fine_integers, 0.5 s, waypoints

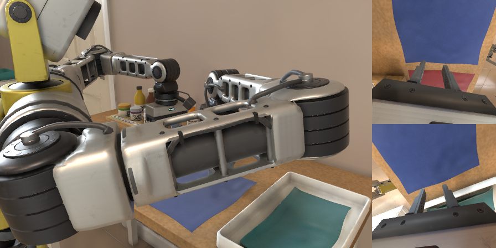R 391 14 89, 0 0 -100, 97 23 0, 42. L 339 235 88, 0 0 -100, -97 -23 0, 42. Base. Camera 74 -524 426, 37 87 -33, 92 -39 0
39078,1389,8869,19454,24668,-45,4197,33863,23546,8819,-24578,19533,-3,4194,0,0,0

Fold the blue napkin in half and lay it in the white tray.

40520,2198,4941,17067,26375,-57,4197,31233,23032,4872,-26331,17097,22,4195,0,-6,0
